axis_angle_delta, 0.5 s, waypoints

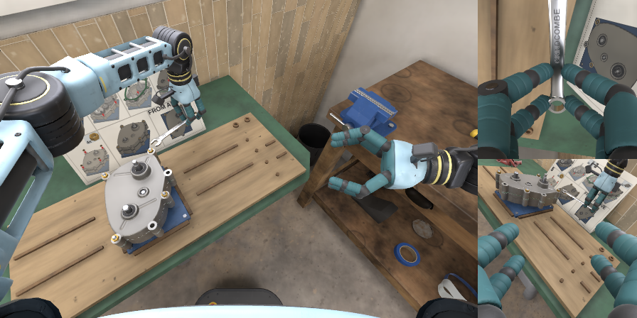R 365 -191 253, 26 93 -27, 93 -16 34, 70, tips 18 -43 129, 19 43 130, -19 43 129, -19 -43 130. L 618 148 126, 0 0 -100, 69 73 0, 6, tips 18 11 130, 19 -11 130, -19 -14 131, -19 14 131. Base. Head 0 55. Camera 126 -1 606, 57 0 -82, 0 -100 0

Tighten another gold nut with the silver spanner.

right position: 0.0 0.0 0.0; thumb: 0.0 0.0 0.1; middle: 0.0 -0.1 0.0
left position: -1.0 -0.2 -0.4; rotation: 0.08 0.02 -1.00 1.7; gripper: 0.0; thumb: 0.0 -2.4 -1.3; index: 0.0 3.6 -2.5; middle: 0.0 3.9 -2.8; ring: 0.0 -4.0 -2.9
base: 0.0 0.0 0.0
head: 0.1 0.0
